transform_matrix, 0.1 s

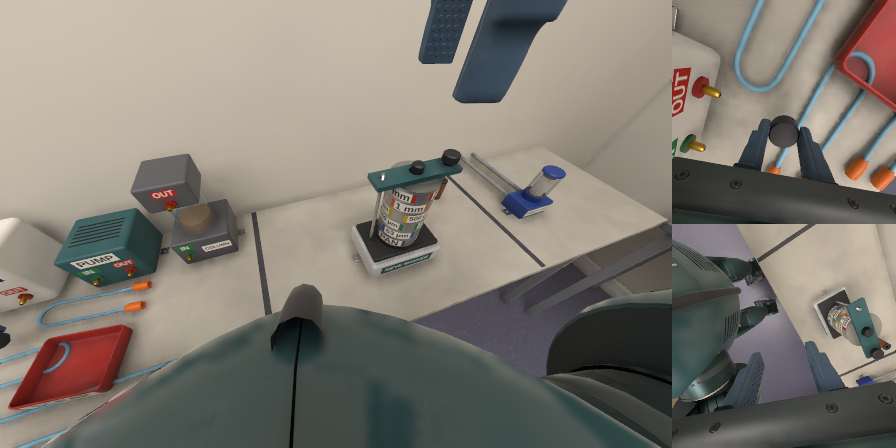R 241 -91 520, 1 0 -100, 100 -8 1, 50. L 301 671 55, -1 1 -100, -92 -40 1, 33. Base. Head -7 50. Camera 106 -9 551, 64 -8 -76, -12 -99 0
right matrix: 0.079 0.997 0.006 0.241 0.997 -0.079 0.001 -0.091 0.001 0.006 -1.000 0.520; gripper: 0.050
left matrix: 0.400 -0.916 -0.011 0.301 -0.916 -0.400 0.005 0.671 -0.009 0.008 -1.000 0.055; gripper: 0.033
base: 0.000 0.000 0.000
head: -0.121 0.871

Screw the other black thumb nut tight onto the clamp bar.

right matrix: 0.079 0.997 0.006 0.241 0.997 -0.079 0.001 -0.091 0.002 0.006 -1.000 0.520
left matrix: 0.490 -0.871 -0.013 0.309 -0.871 -0.490 -0.001 0.621 -0.005 0.012 -1.000 0.072; gripper: 0.000
head: -0.122 0.871
